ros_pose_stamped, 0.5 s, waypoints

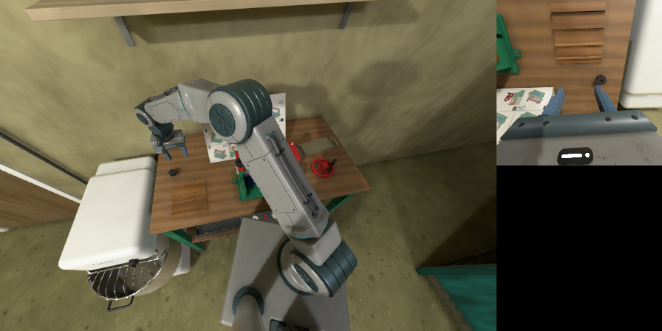R 345 536 179, 0 0 -100, -44 90 0, 58. Base. Head 11 56. Camera -7 165 734, 54 11 -83, 20 -98 0
pose: {position: {x: 0.3447, y: 0.5363, z: 0.1787}, orientation: {x: 0.227, y: -0.974, z: 0.000, w: 0.002}}
gripper: {position: 0.0578}
base: {forward: 0.0000, left: 0.0000, turn_left: 0.000}
head: {pan: 0.198, tilt: 0.983}

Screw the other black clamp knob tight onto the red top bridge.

pose: {position: {x: 0.3447, y: 0.6260, z: 0.0500}, orientation: {x: 0.335, y: -0.942, z: -0.006, w: -0.001}}
base: {forward: -0.0001, left: 0.0000, turn_left: 0.000}
